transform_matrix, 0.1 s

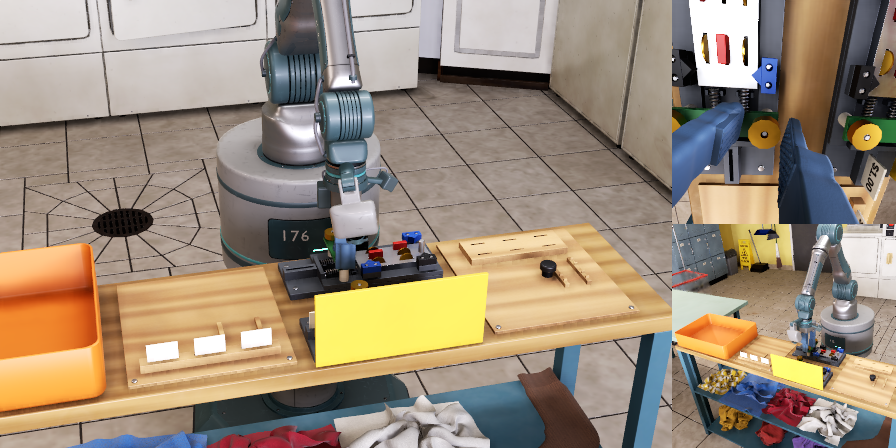R 510 42 868, 6 -1 -100, 100 -7 6, 38. Base. Camera 1927 -116 1725, -87 9 -48, 10 99 0
matrix: 0.069 0.996 0.065 0.510 0.998 -0.068 -0.007 0.042 -0.002 0.065 -0.998 0.868; gripper: 0.038
base: 0.000 0.000 0.000

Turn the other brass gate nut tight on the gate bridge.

matrix: -0.408 0.911 0.057 0.509 0.913 0.406 0.033 0.050 0.006 0.066 -0.998 0.869
